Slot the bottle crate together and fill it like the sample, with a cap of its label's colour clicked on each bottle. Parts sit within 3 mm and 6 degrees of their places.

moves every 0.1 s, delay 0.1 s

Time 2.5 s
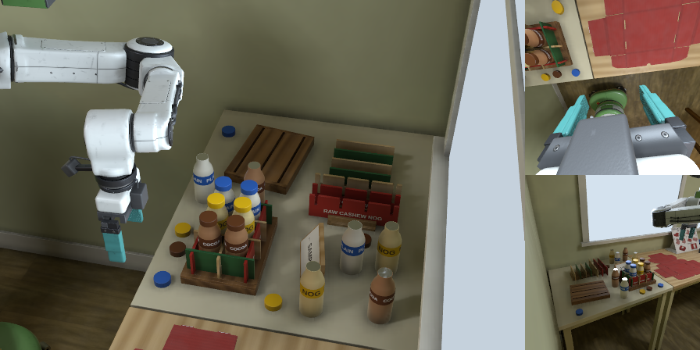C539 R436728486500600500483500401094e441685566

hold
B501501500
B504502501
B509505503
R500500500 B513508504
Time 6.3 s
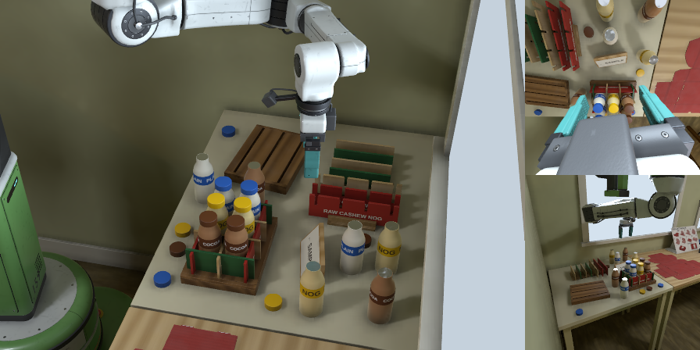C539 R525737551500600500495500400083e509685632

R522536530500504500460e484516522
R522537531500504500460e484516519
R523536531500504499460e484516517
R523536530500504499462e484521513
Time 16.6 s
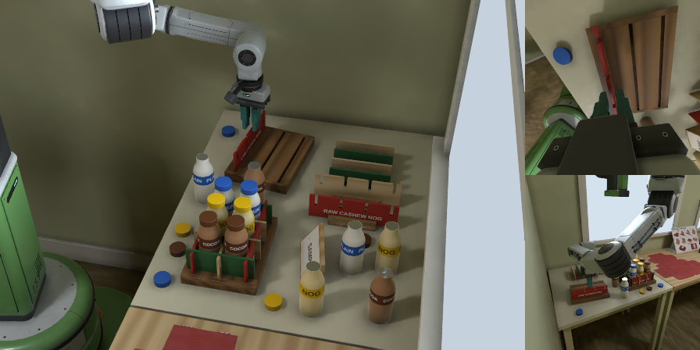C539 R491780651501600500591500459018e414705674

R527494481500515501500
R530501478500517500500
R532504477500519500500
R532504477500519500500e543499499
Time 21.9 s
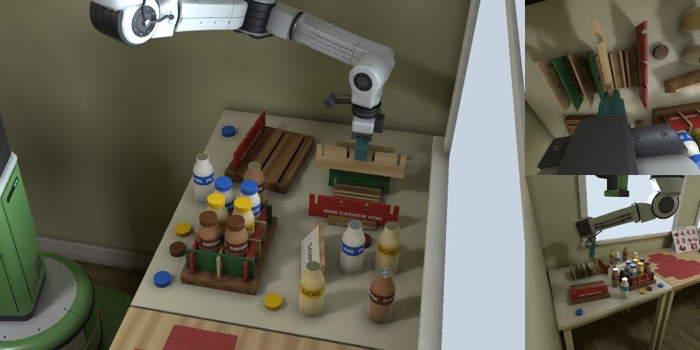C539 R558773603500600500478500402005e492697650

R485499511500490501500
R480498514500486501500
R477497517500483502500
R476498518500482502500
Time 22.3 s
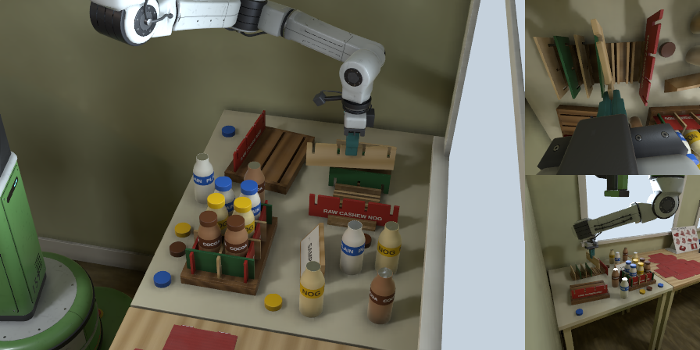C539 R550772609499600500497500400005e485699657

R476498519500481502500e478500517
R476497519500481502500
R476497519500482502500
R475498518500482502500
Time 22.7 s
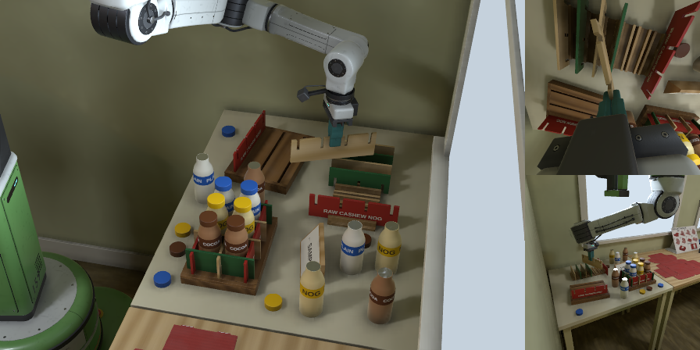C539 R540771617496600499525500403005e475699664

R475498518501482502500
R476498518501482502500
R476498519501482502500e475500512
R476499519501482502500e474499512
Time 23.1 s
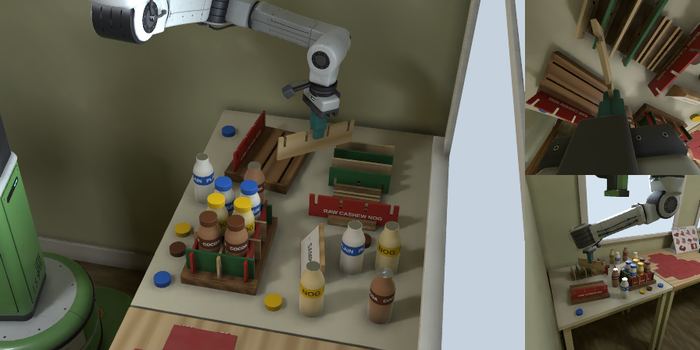C539 R530771625494600499550502413005e464700669

R476502519501482502500e474502510
R475507519501482502500e473505508
R475511518501482502500
R476513518501482502500
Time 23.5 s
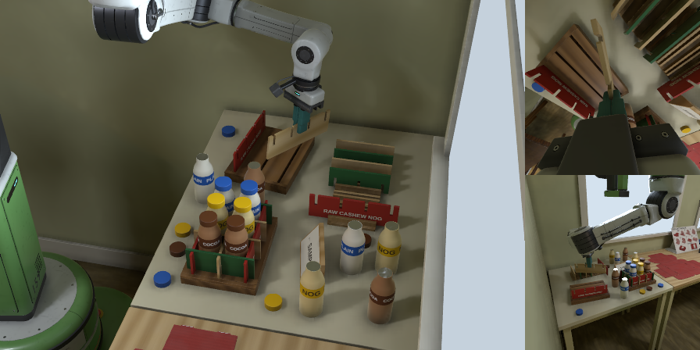C539 R519773633492600498571505430005e452702673

R476515518501482502500
R476515519502482502500
R477514518502483502500
R478513516501484502500
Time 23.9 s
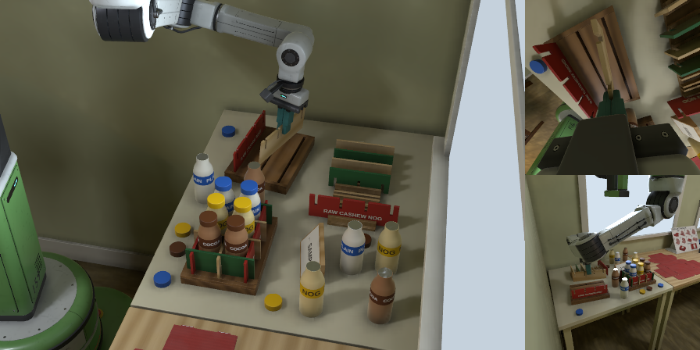C539 R510780641490599498587508451005e441706674

R483510513501488502500
R489507508501492501500
R495503504501496501500
hold
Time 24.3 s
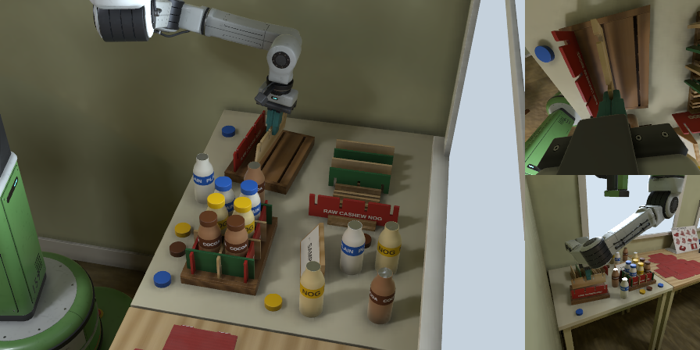C539 R504783645488599498592510463005e435708674

R500499500500500500500
hold
R500501500
R500509500e502501499
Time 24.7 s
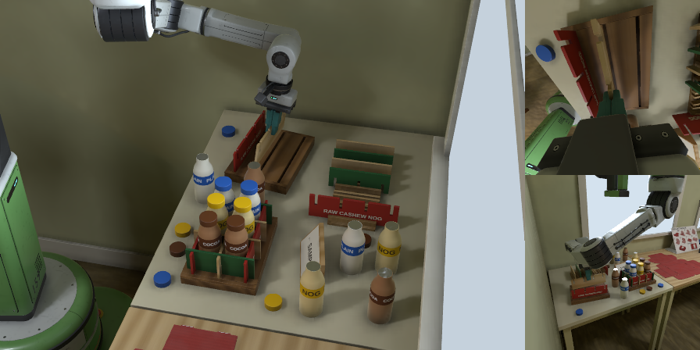C539 R504783645488599498592510463005e435708674

R500517500
R501516501
R501511501
R502506502500500499500
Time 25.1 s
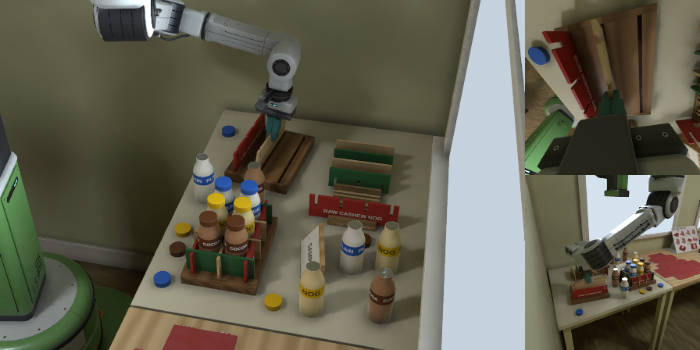C539 R505789646488599497592510463005e436711672

R503503503499500498500
R501504504498500496500
R499504504499500494500
R498505503501500493500
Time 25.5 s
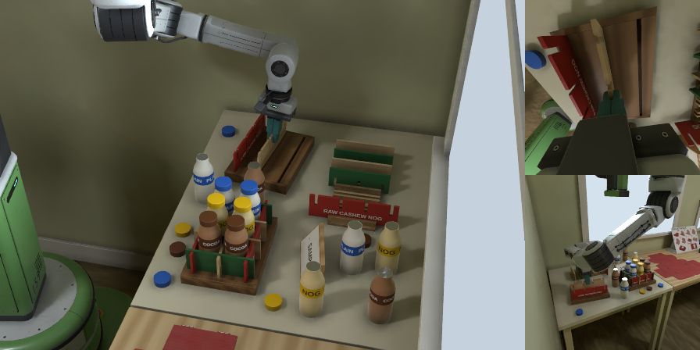C539 R505791647493600496593505463005e432712672

R498506501502500493500
R498507500503500495500
R499508499503500497500
R500506500502500499500
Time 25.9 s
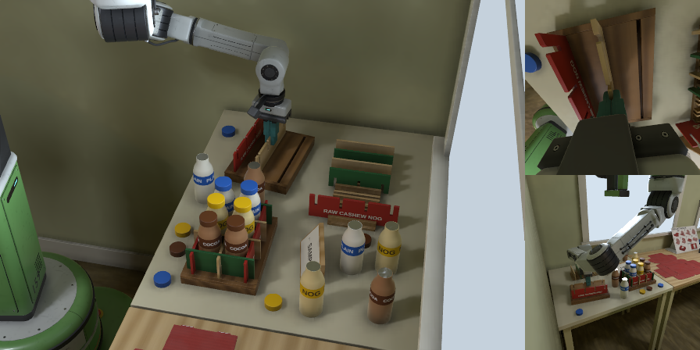C539 R504793647500600499593499463005e428713671

R500504500
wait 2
R500502500501500500513
R500500500
R500499500
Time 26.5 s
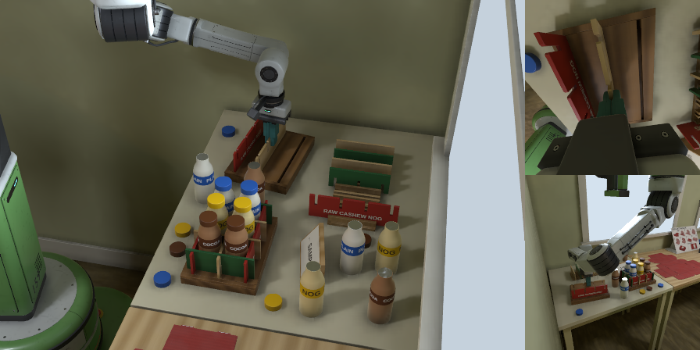C539 R504793647500600500593500463005e428713671

hold
hold
hold
hold
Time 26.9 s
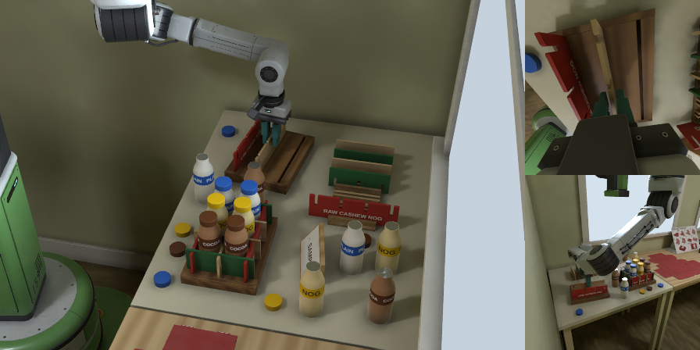C539 R504793647500600500593500463018e428713671

hold
R500492500
R500483500
R501471498500501500500e502484508
R504464495500503500500e506480510
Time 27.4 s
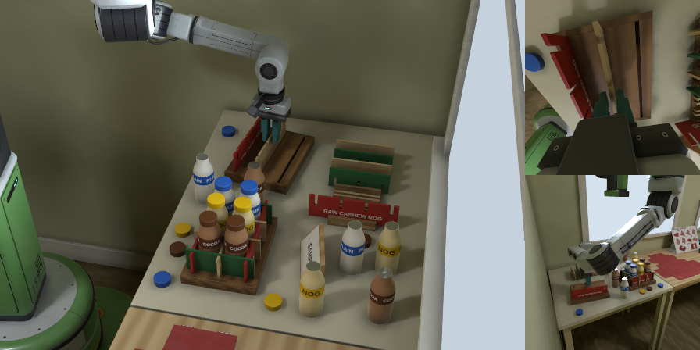C539 R504788646500600500593500462018e428710673

R510469488500508500500
R515481481499512500500
R520493475499516500500
R522501472500518500500
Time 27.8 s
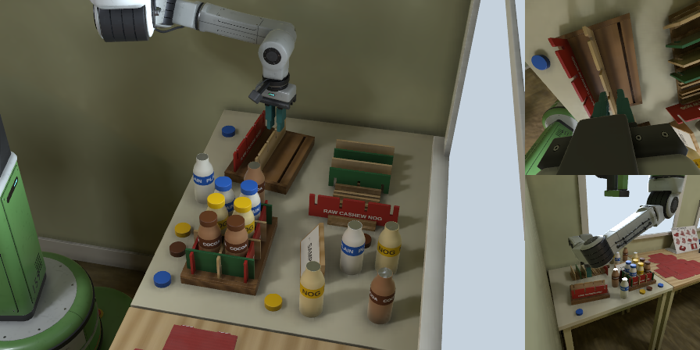C539 R509777640500600500587499450018e436706675

R523505470500519500500
R523505470500519500500
R523505471500519500500e537499491
R523505471500519500500e537498490
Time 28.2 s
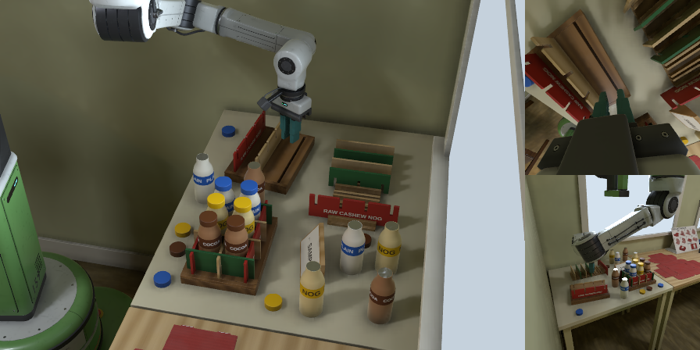C539 R519779628500600500570500428018e452706671

R522505471500518500500
R522504470500518500500
R523504470500519499500
R523505471500519499500
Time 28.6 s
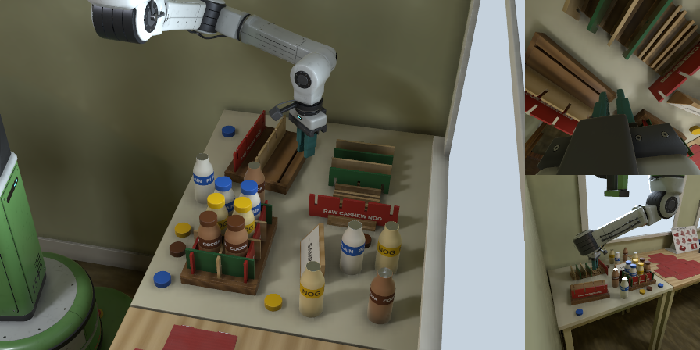C539 R528781615500600500547500412018e467707665

R523505471500519500500
R523505470500519500500e533498480
R523504470500518500500e532497479
R522504471500518500500e530498477
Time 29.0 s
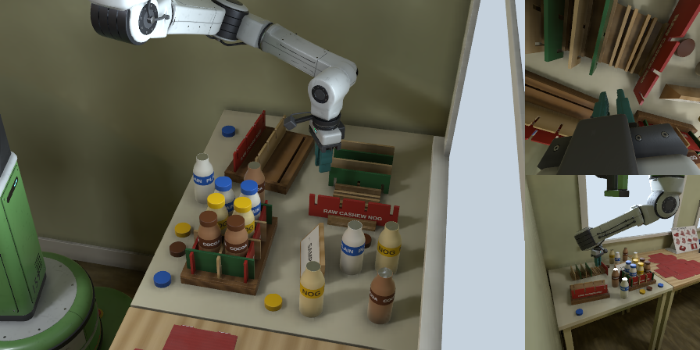C539 R538783602500600500521500402018e481706656

R523505471500519499500e528499476
R523506471500519499500e526499475
R522505472500518500500
R520504474499516500500
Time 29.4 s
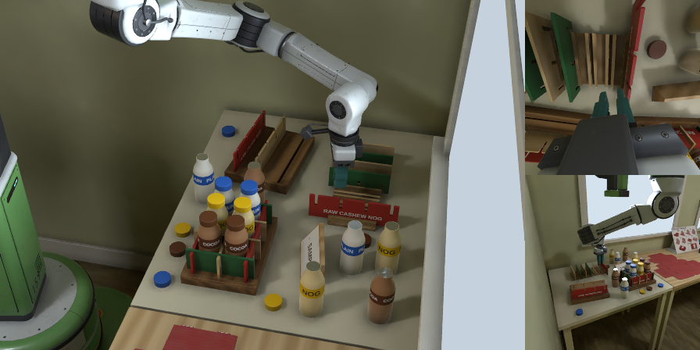C539 R548786590500600500493500400018e493706645

R515504480499512500500
R509503487500508499500
R504501494500504499500
hold
